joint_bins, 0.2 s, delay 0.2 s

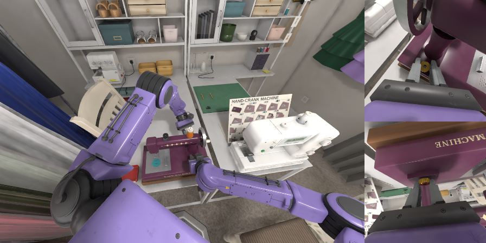R joints 75 14 75 114 3 73 -122, 402 138 123, 53 49 -69, -68 74 1, 25. L joints 115 4 -11 78 70 -91 51, 492 214 122, -33 -62 -71, -88 48 -1, 25. Torso joints 765. Base. Camera 117 40 720, 58 35 -74, 52 -85 0

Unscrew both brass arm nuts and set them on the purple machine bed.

140 127 119 125 150 108 120 101 132 127 127 137 136 136 126 101 128 128 128 128
